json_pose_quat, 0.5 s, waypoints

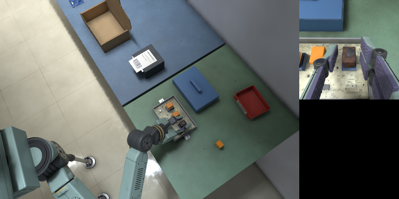R 753 -74 64, 77 9 -63, 11 -99 0, 36. Base. Camera 583 -269 992, 9 36 -93, 90 -43 -8
{"arm": {"position": [0.753, -0.074, 0.064], "rotation": [0.024, -0.902, -0.050, -0.428], "gripper": 0.036}, "base": [0.000, 0.000, 0.000]}

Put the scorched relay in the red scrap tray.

{"arm": {"position": [0.753, -0.074, 0.054]}}
